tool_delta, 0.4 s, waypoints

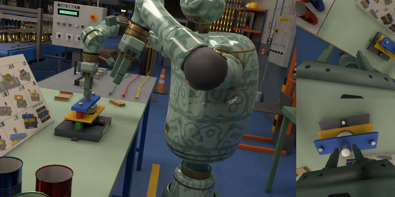R -200 309 1180, 0 100 0, -1 0 -100, 41. L -70 170 856, -33 94 -7, -22 0 98, 70. Base. Camera 470, 3 25 97, 99 -13 0

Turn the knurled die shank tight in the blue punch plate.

R500500500500500500460 L500500500 B500500500
